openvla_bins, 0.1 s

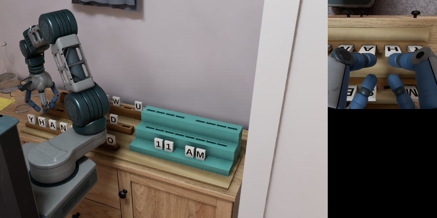R -492 -11 1576, 2 86 51, -36 -47 80, 32, tips 0 -26 158, 26 0 157, 0 26 158, -26 0 157. Base. Camera 917, -1 -86 -51

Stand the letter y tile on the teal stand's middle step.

115 127 133 128 128 128 52 128 128 128 128 128 128 128 128 128 128 128 128 128 128 128
